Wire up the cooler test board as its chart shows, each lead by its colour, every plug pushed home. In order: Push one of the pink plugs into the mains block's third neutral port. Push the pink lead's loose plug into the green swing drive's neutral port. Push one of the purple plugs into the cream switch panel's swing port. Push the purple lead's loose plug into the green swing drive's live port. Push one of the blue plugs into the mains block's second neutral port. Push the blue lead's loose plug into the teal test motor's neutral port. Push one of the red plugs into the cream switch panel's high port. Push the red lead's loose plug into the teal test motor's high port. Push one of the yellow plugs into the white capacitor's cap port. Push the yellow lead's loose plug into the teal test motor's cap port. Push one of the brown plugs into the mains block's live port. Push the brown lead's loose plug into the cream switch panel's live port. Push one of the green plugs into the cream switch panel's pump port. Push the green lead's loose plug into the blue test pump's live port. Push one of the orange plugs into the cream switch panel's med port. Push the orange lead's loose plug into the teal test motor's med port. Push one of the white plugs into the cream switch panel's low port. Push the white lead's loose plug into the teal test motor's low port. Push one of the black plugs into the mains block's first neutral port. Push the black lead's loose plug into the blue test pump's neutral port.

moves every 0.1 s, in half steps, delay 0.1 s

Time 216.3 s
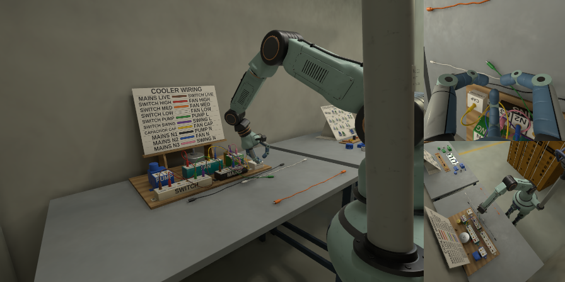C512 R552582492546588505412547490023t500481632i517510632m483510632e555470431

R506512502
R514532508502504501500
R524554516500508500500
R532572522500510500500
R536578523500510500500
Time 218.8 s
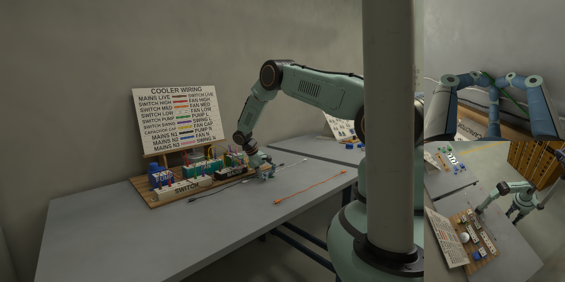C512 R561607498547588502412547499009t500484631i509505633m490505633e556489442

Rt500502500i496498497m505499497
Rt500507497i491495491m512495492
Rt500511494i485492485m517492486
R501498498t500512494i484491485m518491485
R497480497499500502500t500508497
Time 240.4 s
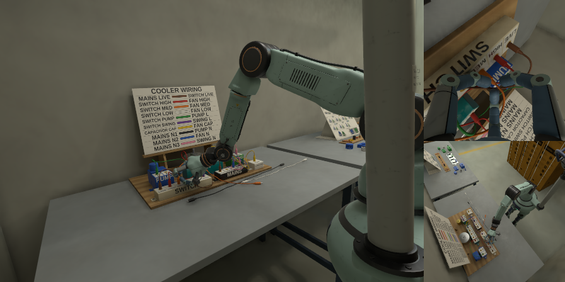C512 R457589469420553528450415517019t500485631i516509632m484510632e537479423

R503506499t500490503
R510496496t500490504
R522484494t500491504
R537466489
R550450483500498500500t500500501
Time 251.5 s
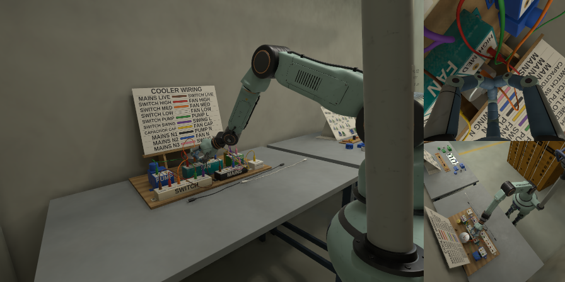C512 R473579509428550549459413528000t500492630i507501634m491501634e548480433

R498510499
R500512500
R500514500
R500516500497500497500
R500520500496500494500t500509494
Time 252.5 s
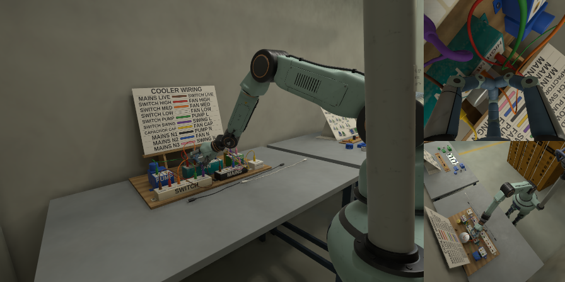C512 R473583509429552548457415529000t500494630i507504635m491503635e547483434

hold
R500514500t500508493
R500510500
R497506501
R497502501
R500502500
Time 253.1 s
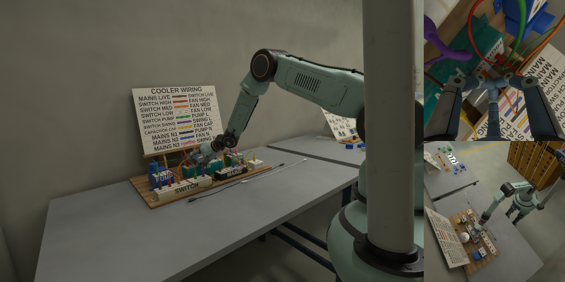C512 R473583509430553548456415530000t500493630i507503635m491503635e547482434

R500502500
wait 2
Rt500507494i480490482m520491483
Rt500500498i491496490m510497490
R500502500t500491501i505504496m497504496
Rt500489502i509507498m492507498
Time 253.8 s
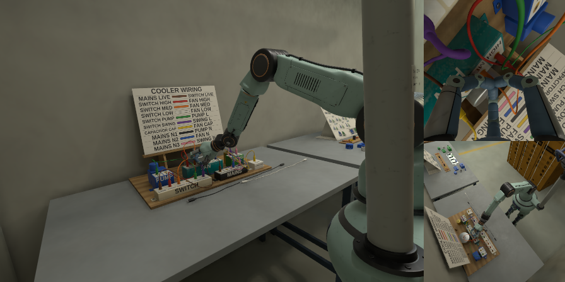C512 R473583510430553548456415530002t500491629i508503633m491503633e547482434

Rt500489504i510508500m492508500
Rt500490503i507505501
Rt500491504i503501501m498502501
Rt500491504
R506502496t500491504
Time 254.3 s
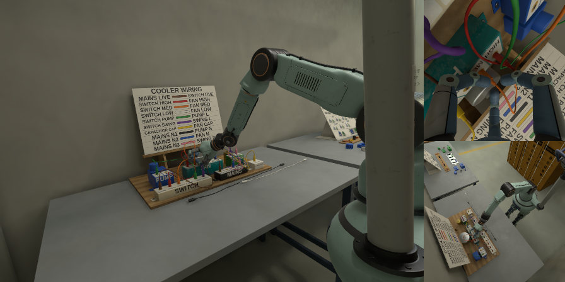C512 R472582510430553548456415530021t500484631i517510633m483510633e547481433

R512492492t500490504i499500500
R523476486
R538460476
R548452468495502502500t500503499
R553450465486510503500t500506498
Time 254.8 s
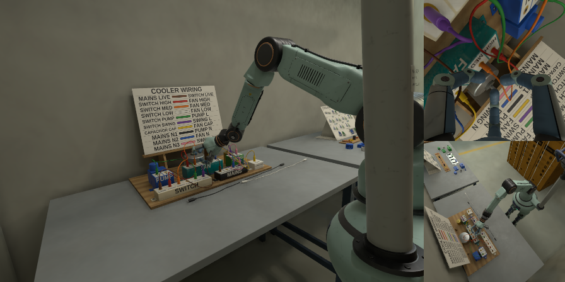C512 R479575505430553547456415530027t500475635i516510633m483510633e550474431

R550454468478516506500
R539462473474518507500
R533468477472520506500
R532470479471522508500
R532470479471522508500
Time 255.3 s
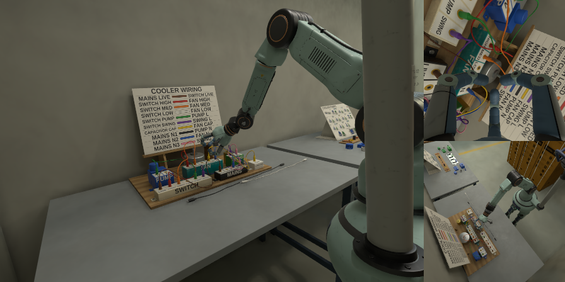C512 R491564497435560547468422555023t500480633i516510633m483510633e558459423

R532470479470522505500
R532472479470520505500
R532472479470520505500
R532474480471520503500
R532478480473520504500
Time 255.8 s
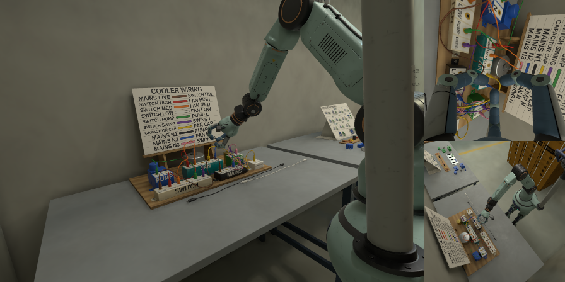C512 R500556491440568542487439579023t500480633i516510633m483510633e565449415

R535484484473520504500
R540490486471520503500
R543494489469520502500
R544500492469520502500
R545510496470522501500
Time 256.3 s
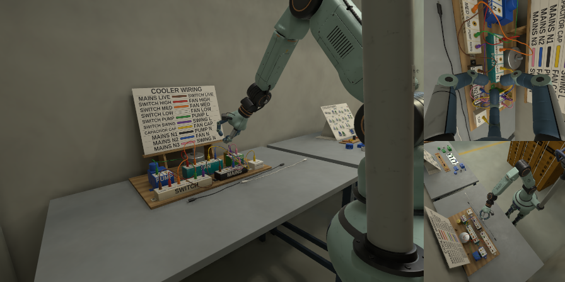C512 R511552487445576534506462592023t500480633i516510633m483510633e570443410

R543516500471522501500
R542522504471522501500
R540526508470524501500
R535528510470524501500
R532528511471522501500
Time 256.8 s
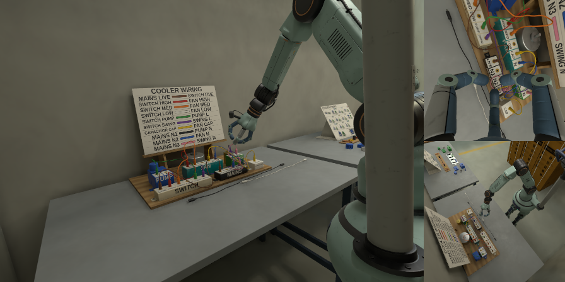C512 R523559488450583523529492595023t500480633i516510633m483510633e574445414

R534530512472522500500
R534530512472524500500
R533530514472524500500
R534530512472524500500
R534532512472524500500
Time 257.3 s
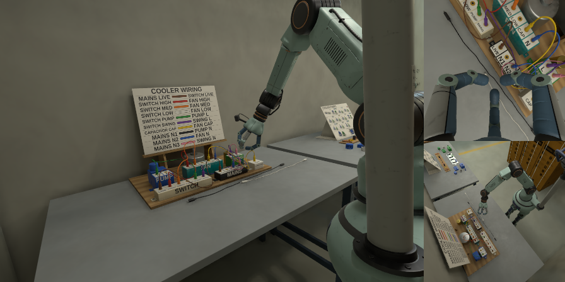C512 R532566491453587512548514587023t500480633i516510633m483510633e575450421

R530532510473524498500
R528534511473524498500
R526536511473524498500
R524538510473524498500
R519542508473524498500
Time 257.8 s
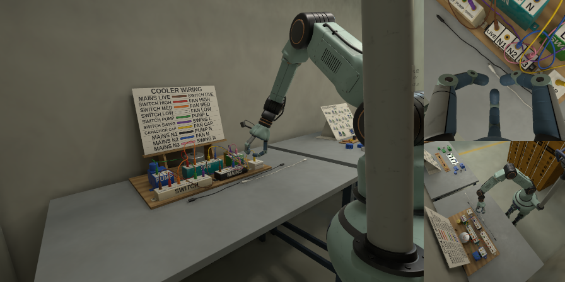C512 R540577493455589498567536565023t500480633i516510633m483510633e578461433

R511544505474526496500
R506546502474526496500
R498544499477524497500
R493542497480522496500
R486538497484518498500
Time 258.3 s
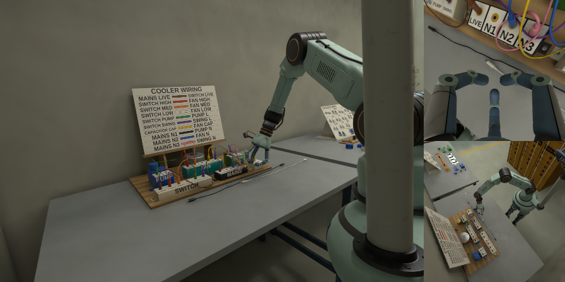C512 R541588494456589488580545540023t500480633i516510633m483510633e578470439

R483536495488512497500
R485528494494506500500
hold
R498502499
hold
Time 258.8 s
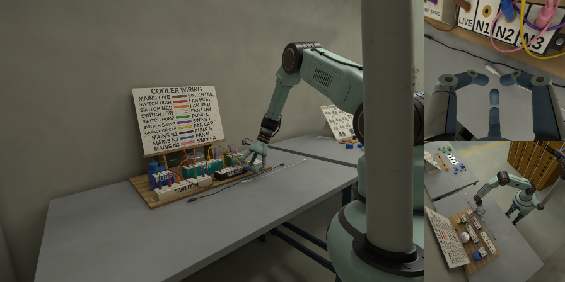C512 R538595492455588484583547530023t500480633i516510633m483510633e576476443

hold
R491518494500498500500
R483536489500494500500
R479548487500492500500
R479552487500494500500
R486542492500496500500
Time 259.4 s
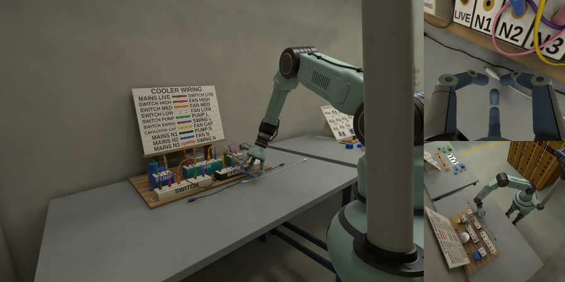C512 R535603490456588482582547533023t500480633i516510633m483510633e573483445

R495530496
R500516500
hold
hold
Rt500501500i501502501
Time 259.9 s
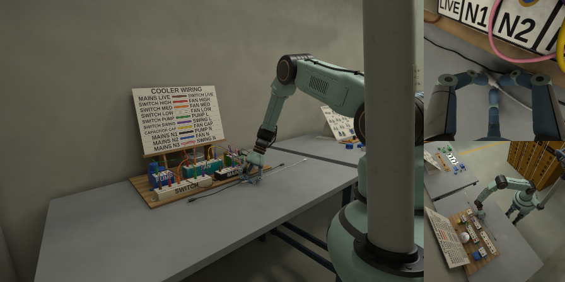C512 R534607490457588482581547535021t500480633i516508632m484508632e572485446

Rt500505500i496499501m504499501
hold
R499510497t500505500m504499501
Rt500504500i496498500m505498500
Rt500504500i496498500m505498500
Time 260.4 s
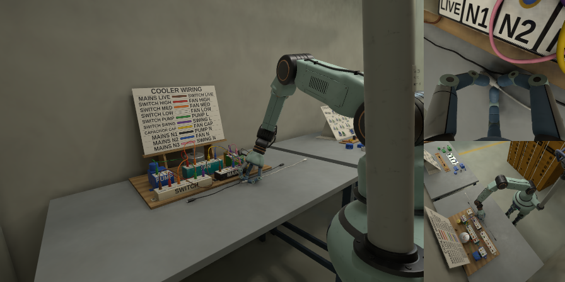C512 R533607490456588482581547535015t500482632i513507632m487507633e572485446

Rt500499500i495498500m505498499
Ri495498500m500500499
Ri495498500
Rt500502500i497500498m504499498
Rt500507497i491496493m511495493
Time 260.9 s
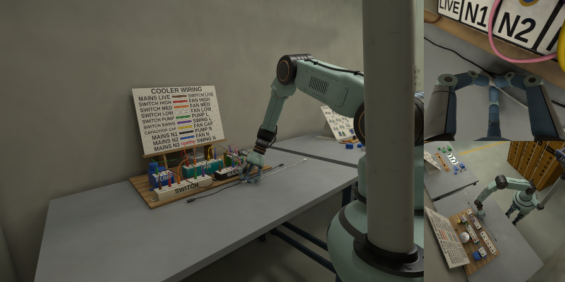C512 R534607490456588482581547534011t500481631i509503633m489505632e572485446

Rt500512494i485493487m516492488
Rt500513493i483492485m518491485
R500498500500500500500t500509496m518491485
R504476502502498501500t500506499i482494486
R507452503505494504500t500504500i484495488m516494489
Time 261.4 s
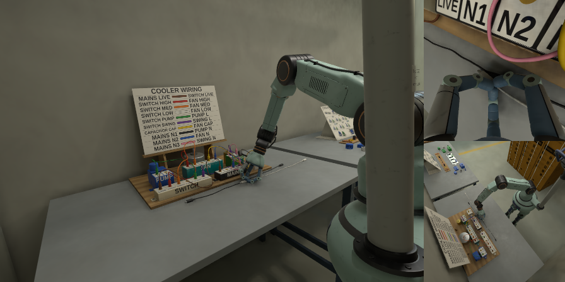C512 R534607490457588482581547534002t500490626i509501631m492502631e572485446

R514430503507486509500t500502500i486496490m514495490
R510420497510480513500t500503499i485496490m514495490
R501414487515476517500t500504499i484495489m515494489
R486424471518474520500t500505498i483494487m517493487
R468444452520474519500t500507497i481493485m518492485
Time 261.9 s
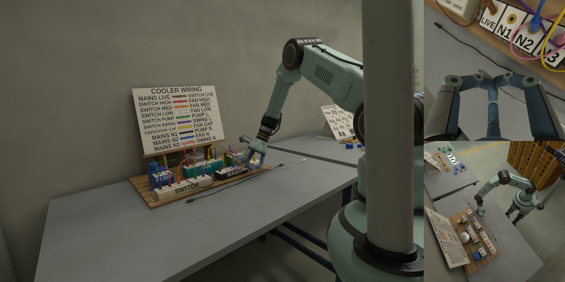C512 R535589489451585484571550550001t500491628i509501633m492502632e576472440

R452466437520474519500t500508496i480492484m519492484
R443484432520474519500i480492483
R441494428521474517500t500508495i479492482m520491483
R439498428523476518500t500507496i481493485m519492485
R439500426525476519500t500508495i480492483m520492483
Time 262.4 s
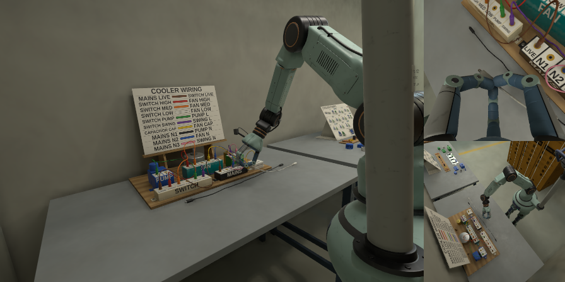C512 R522580472441579487546547575001t500491629i508501634m492502633e572460430

R439500426526476517500t500509495i479492482m520491482
R439498428526478517500t500507495i480493484m519492484
R439498428526478515500t500505497i483494487m516493487
R439498426528480516500t500506496i481493485m518493485
R438498425531480515500
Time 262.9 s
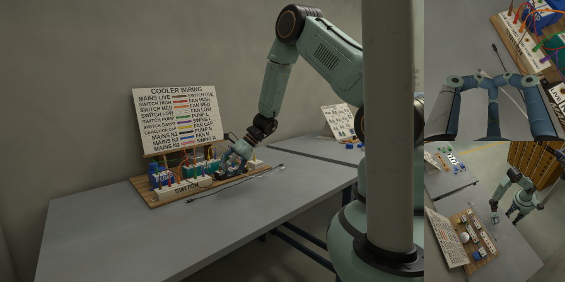C512 R503579450431572492520529594001t500491630i508501634m492502634e562455421

R437498427532480513500t500507495i481493484m519492484
R436498424532480513500
R436498424530482512500t500508495i479492483m520491483
R436498422532482511500t500509494i478492481m521491482
R436498422532482511500
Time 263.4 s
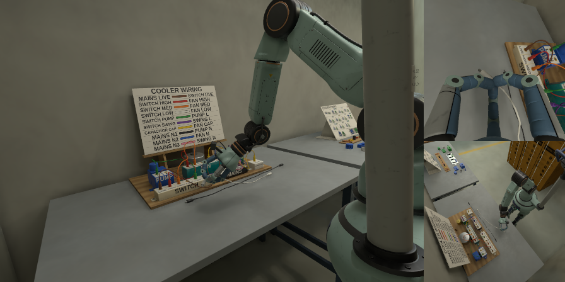C512 R487579431425566498501505600001t500491630i508501634m492502634e552454413

R436498422533484509500
R436498424534486507500
R434498424534486507500t500506496i482494486m517493486
R441494448536486506500
R455486495537486504500
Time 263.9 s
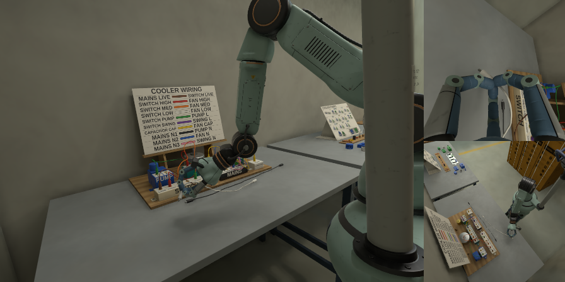C512 R468578408420560506485469594001t500491630i508501634m492502634e536456397

R481484542533486503500t500506497i483494487m517493487
R510486577534486501500
R526486595536488502500
R530486596537488500500t500507495i481493484m518492484
R530488596536488497500t500507496i482494486m517493486
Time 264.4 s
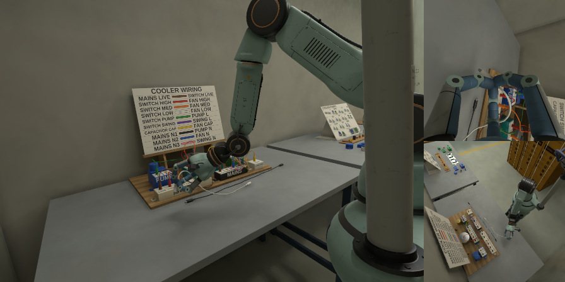C512 R466574422418555514475442578000t500491630i508501635m493502634e540456403

R530488596536490497500t500508495i481493484m518492484
R531486599536490495500t500506496i482494486m517493486
R532486597535492493500t500507495i481493484m518492484
R529488600536492491500i481493485m518492485
R520490599536490491500t500508494i480492483m519492483
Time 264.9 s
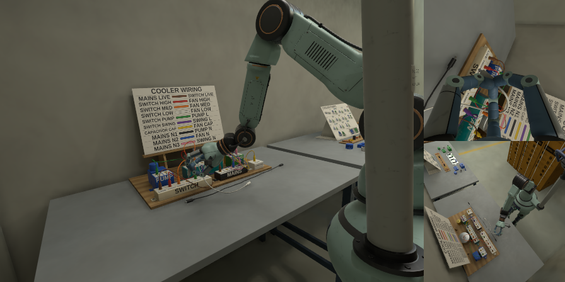C512 R475571449418552523465422551000t500491630i508501635m493502634e549457413

R499496594534490490500t500509494i478492482m521491482
R464506583532492491500t500510493i478491480m521490481
R447528563525496493500
R448552537515498495500
R464562515508500497500
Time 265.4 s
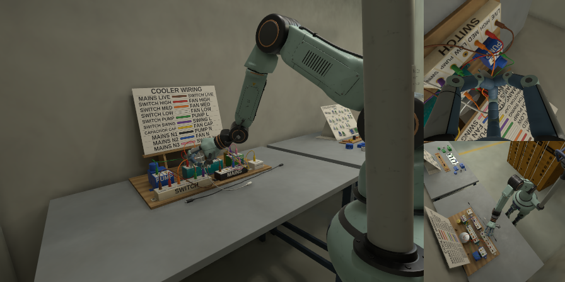C512 R469574475420551531454414521000t500492630i508501635m493502634e546468423

R483558504
R496538498
R499516497t500509494i479492482m520491483
Rt500506496i482494486m517493486
hold
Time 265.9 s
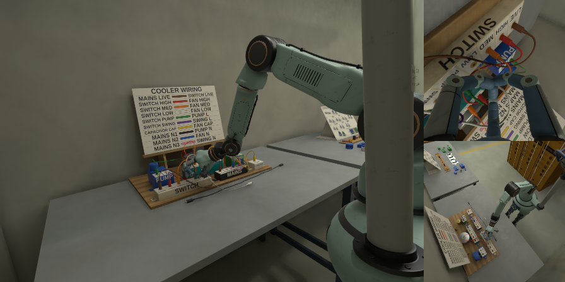C512 R466584476420551533453414519000t500492630i508501635m493502635e542475425

hold
hold
hold
hold
hold
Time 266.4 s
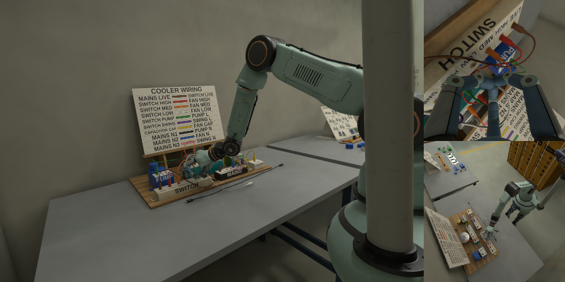C512 R466584476420551533453414519000t500491631i508501635m493502635e542475425

hold
R503504499499498502500
R504508500497498503500
R504512502494500504500
R502512501
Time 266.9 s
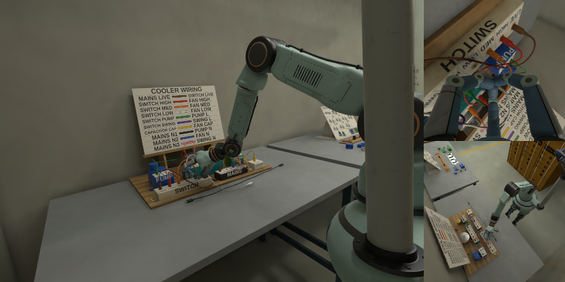C512 R466585475420550531454414520000t500491631i508501635m493502635e542475426

R500512500497500501500
R500510500499500502500
R502512501
R502514501
R500516500498500495500t500508495i480493484m519492484
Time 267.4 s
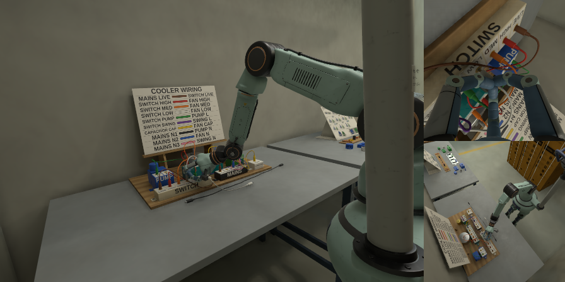C512 R467588476419549531456413522000t500491631i508501635m493502635e542478427

R500520500497500492500t500509494i479491482m520491482
R501522498t500510493i477490480m522489480
R501524498
R500524500497500497500
R500520500
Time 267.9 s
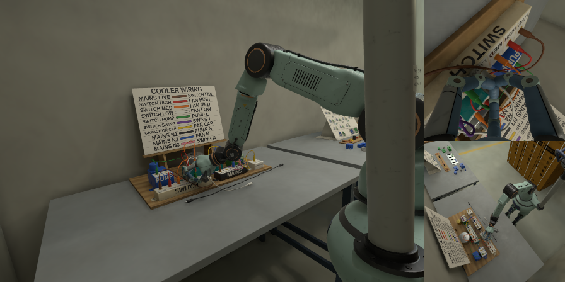C512 R466590476420551530453414522000t500494630i508503635m493504635e541480428

hold
hold
R500514500i476488479
R500508500
R500504500t500509493
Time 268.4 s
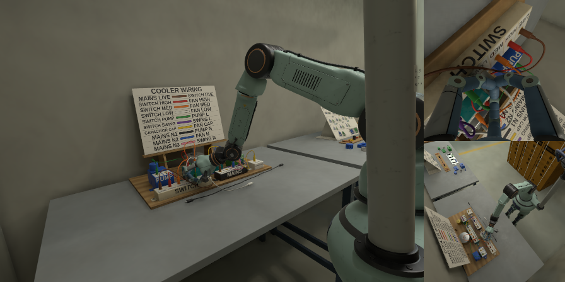C512 R467590476420552530453415523000t500494631i508503635m493504635e542479428

R500502500
R500502500
hold
R500502500m523488479
hold
Rm522488479
Rt500505495i483493485m515492485
Rt500495499i497501493m502500493
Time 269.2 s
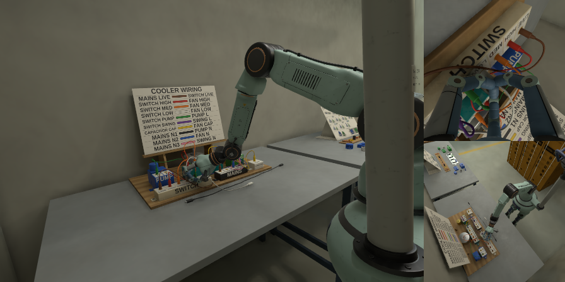C512 R466590476420553529452415523000t500493631i508502636m493503635e542479427

Rt500489501i507507497m492506497
Rt500489502i509508498m490507498
R503502499t500488504i509508500m490507501
Rt500490504i504503501m496503501
Rt500490504
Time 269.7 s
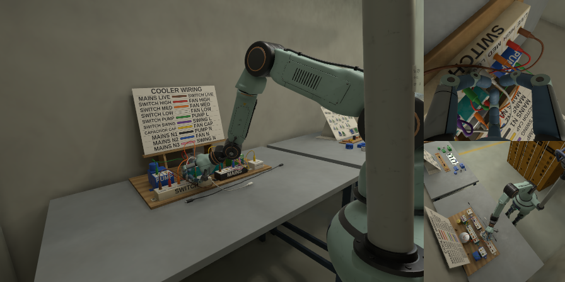C512 R466589476421553529452415523021t500485631i517510632m483510632e542478427

R503506499
R510496496t500490504
R520484493t500490504
R535466488
R548454483502498501500t500501500
